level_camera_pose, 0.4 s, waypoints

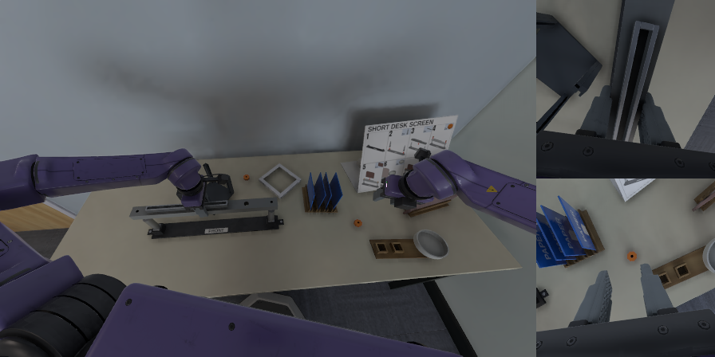R 349 464 285, 9 94 33, 97 0 -26, 38. L -215 545 295, 0 100 0, 8 0 -100, 35. Base. Camera 707, 0 79 61, 100 0 0
R587616321509594533597500474038 L446636324500600500508500400035 B500500500

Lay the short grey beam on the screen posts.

L446640323500600500508500400025
